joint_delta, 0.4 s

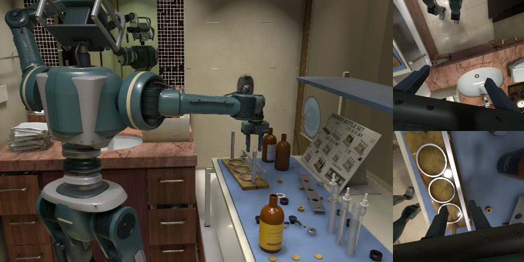R joints 81 51 -88 61 -92 82 -26, 555 -424 987, 0 0 -100, 59 -81 0, 43. L joints -16 142 53 89 143 -109 42, 347 231 1414, 0 0 -100, 0 100 0, 110. Torso joints 493. Base. Camera -778 -781 1462, 87 41 -28, 43 -90 0

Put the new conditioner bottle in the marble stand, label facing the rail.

R556650523692508581639500 B500500500
